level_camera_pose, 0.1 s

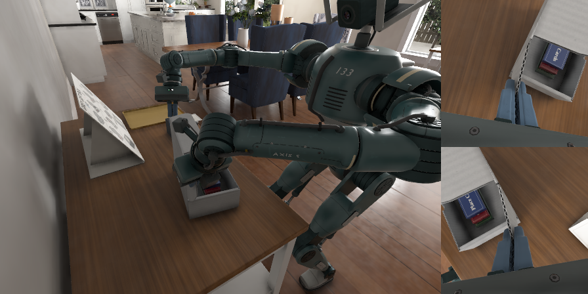R -159 372 718, 3 86 -51, -100 1 -4, 2. L -58 372 417, -27 86 43, 84 0 54, 2. Base. Camera 551, 1 55 84, 100 -2 0
R460593430503586449400501496002 L486593354473586543584500554002 B500500500

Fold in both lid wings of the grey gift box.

R463593429491586450402502521000 L488593357463586536568499573000
